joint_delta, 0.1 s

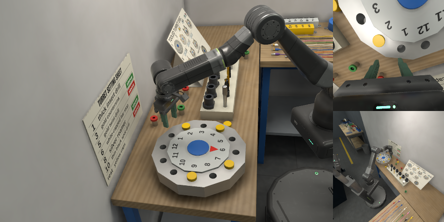R joints -1 54 50 -3 76 44, 717 -61 114, -1 -6 -100, 67 74 -5, 52. Torso joints 454. Base. Camera 781 919 895, -5 -80 -60, -98 16 -13

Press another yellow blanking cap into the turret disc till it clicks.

R537511480506506376500 B500500500
